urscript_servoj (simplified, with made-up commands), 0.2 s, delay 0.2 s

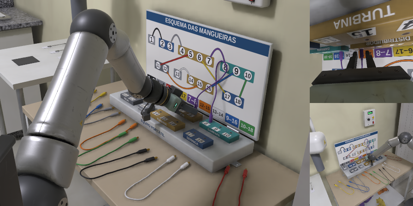R joints 10 48 -4 89 -91 40 126, 687 -301 84, 37 -77 -52, 90 44 -1, 24. Torso joints 458. Base. Camera -427 -232 639, 90 5 -43, 6 -100 1
servoj([0.1728, 0.8317, -0.0763, 1.5594, -1.5864, 0.6936, 2.2045])
rq_move(200)
set_torso([0.458])
set_base([0.000, 0.000, 0.0000])

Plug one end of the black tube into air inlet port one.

servoj([0.1636, 0.8071, -0.0704, 1.5765, -1.5637, 0.7117, 2.1895])
rq_move(191)
set_base([0.000, 0.000, 0.0001])
